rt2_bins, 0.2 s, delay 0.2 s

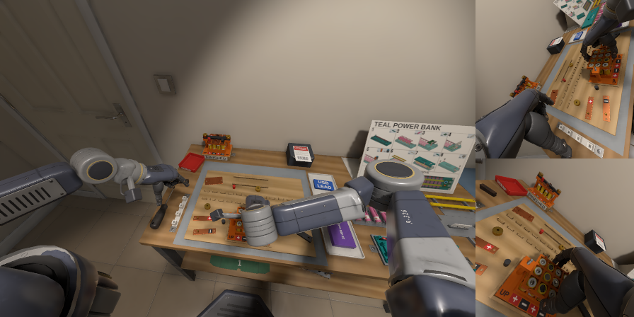R 379 -1 923, 0 -1 -100, 100 0 0, 72, tips 15 3 125, 24 90 125, 6 90 125, -10 42 56, -22 42 51. L 392 267 1006, 0 0 -100, -79 62 0, 60, tips 15 4 125, 15 -99 126, 6 -43 74, -10 -40 66, -22 -40 59. Base. Camera 115 12 1461, 72 9 -69, 13 -99 0

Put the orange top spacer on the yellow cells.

0 128 128 128 128 128 128 104 128 128 128 128 128 128 128 128 128 128 128 128 128 128 128 128 128 128 128 128 128 65 128 128 128 128 128 128 128 128 128 128 128 128 128 128 128 128 128 128
